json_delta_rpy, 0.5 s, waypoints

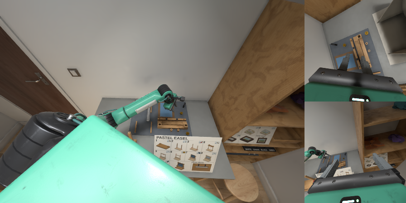R 439 -360 677, 82 38 -43, 43 -90 2, 110. L 608 157 289, 31 -30 -90, -95 -3 -32, 36. Base. Head 32 50. Camera 119 40 933, 54 34 -77, 53 -85 0

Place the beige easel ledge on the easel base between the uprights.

{"right": {"position": {"x": 0.3, "y": -0.3, "z": -0.1}}, "left": {"position": {"x": 18.9, "y": -16.5, "z": -203.4}, "rotation": {"roll": 8.1, "pitch": 17.8, "yaw": 29.7}}, "base": {"forward": 0.1, "left": -0.1, "turn_left": 0.0}}
